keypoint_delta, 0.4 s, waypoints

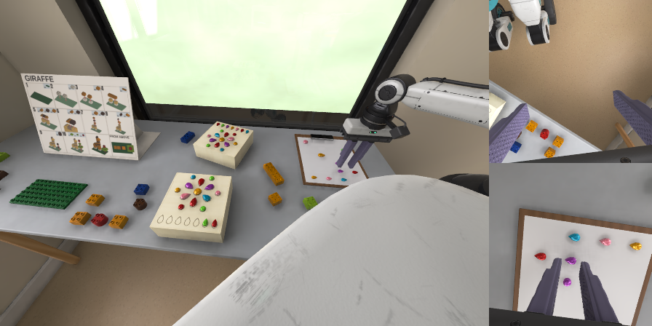R 360 418 403, -1 100 1, -99 -1 10, 28. L -397 168 -38, 0 100 0, -80 0 -61, 128. Base. Head -37 46. Camera 467, 0 72 70, 100 0 0

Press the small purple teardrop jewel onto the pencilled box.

R500530500499499500499499500 L500500500 B500500500 E501500
